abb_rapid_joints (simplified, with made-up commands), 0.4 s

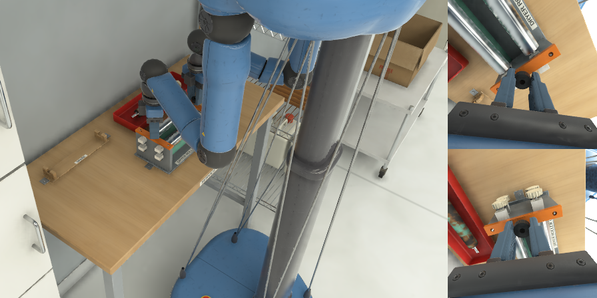R joints -20 -8 113 0 -104 -63, 363 -111 958, 0 0 -100, -99 12 0, 26. L joints -21 -8 112 0 -104 63, 363 109 957, 0 0 -100, -67 74 0, 26. Torso joints 838. Base. Camera -388 1014 1992, 35 -64 -68, -83 -55 9
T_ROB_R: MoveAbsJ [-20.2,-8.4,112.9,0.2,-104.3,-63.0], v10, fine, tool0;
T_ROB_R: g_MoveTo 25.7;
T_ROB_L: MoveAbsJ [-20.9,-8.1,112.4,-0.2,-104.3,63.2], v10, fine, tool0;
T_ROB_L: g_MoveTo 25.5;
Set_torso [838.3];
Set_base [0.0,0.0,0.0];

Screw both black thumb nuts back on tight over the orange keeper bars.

T_ROB_R: MoveAbsJ [-20.1,-8.5,111.4,0.2,-102.7,-63.1], v20, fine, tool0;
T_ROB_R: g_MoveTo 15.9;
T_ROB_L: MoveAbsJ [-20.8,-8.2,110.9,-0.2,-102.8,63.1], v20, fine, tool0;
T_ROB_L: g_MoveTo 15.9;
